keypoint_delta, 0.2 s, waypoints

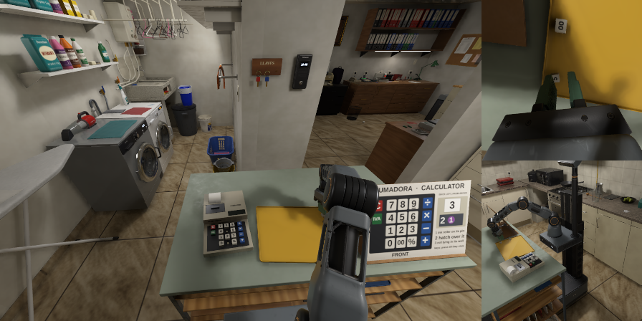R 393 634 512, 8 96 -26, -94 -1 -35, 23. Base. Camera 702, 0 57 82, 100 0 0

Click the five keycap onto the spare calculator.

R520523502497500500496500504 B500500500
